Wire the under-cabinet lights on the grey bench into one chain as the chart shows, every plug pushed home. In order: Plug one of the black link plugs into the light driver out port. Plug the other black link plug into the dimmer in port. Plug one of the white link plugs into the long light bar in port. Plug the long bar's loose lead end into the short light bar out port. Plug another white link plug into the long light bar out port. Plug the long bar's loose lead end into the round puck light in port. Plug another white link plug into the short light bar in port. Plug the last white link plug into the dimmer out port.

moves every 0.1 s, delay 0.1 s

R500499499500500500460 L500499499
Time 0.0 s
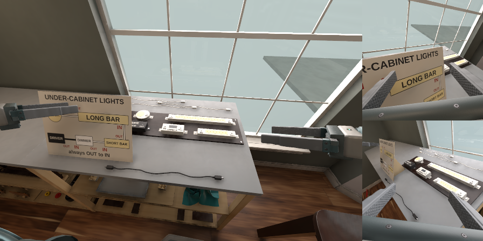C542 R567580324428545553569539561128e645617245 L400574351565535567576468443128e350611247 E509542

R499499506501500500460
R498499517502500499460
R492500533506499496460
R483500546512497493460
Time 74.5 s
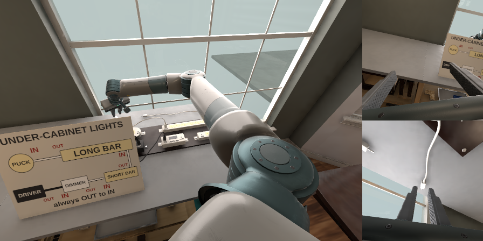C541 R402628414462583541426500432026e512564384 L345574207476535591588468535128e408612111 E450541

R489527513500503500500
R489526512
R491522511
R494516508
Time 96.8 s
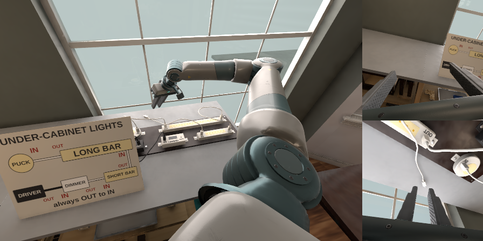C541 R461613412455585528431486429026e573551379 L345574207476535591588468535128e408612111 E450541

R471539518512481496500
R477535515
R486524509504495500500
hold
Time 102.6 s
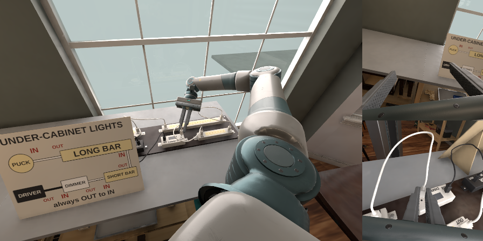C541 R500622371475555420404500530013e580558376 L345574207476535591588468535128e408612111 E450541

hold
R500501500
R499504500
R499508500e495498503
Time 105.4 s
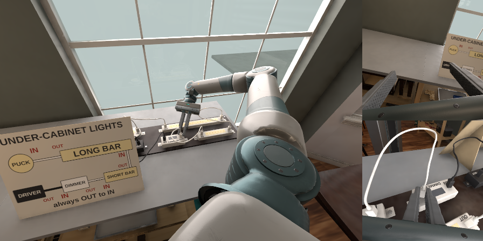C541 R499628371476555420404500529013e578558377 L345574207476535591588468535128e408612111 E450541

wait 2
R501499500
R501498501
R502497502
R503493507
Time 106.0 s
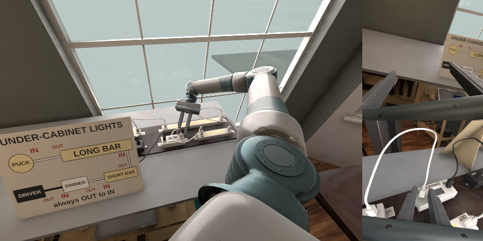C541 R499628372475555420404500530026e578558377 L345574207476535591588468535128e408612111 E450541

R505487515
R502478524502500499540
R495468533505499498540
R481462538509499497539
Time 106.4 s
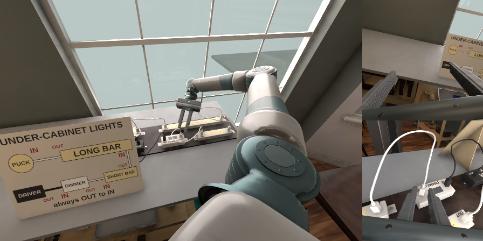C541 R500624377475556421404500530046e576557378 L345574207476535591588468535128e408612111 E450541

R463461539513498496500e460480514
R451463536514498496500
R445467532515498496500
R451471527512499496500
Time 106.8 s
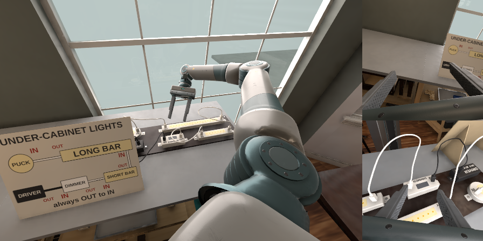C541 R489612389479566428404500528070e564551382 L345574207476535590588468535128e408612111 E450541

R460474522509499498500
R473479516505500499500
R485487509
hold
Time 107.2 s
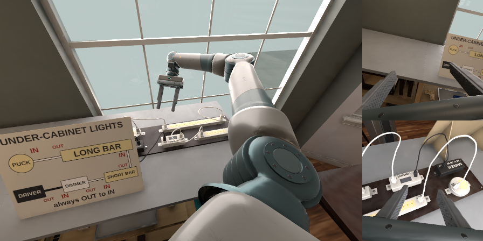C541 R478605395482573434404500527070e554548384 L345574207476535591588468535128e408612111 E450541

R499497501
hold
hold
hold
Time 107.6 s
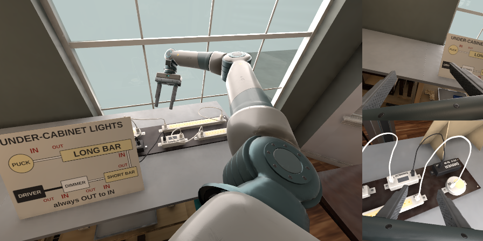C541 R476604396482573434404500527070e552547385 L345574207476535591588468535128e408612111 E450541

hold
hold
hold
hold
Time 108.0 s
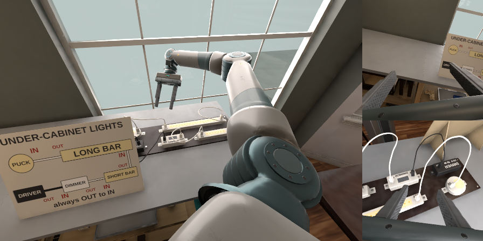C541 R476604396481573434404500527070e552547385 L345574207476535591588468535128e408612111 E450541

hold
hold
hold
hold
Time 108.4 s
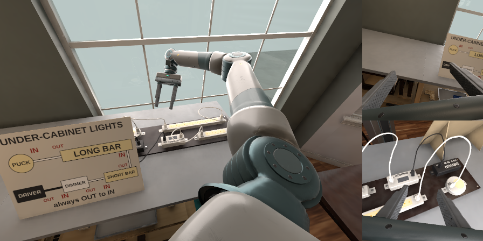C541 R476604396481573434404500527070e552547385 L345574207476535591588468535128e408612111 E450541

done
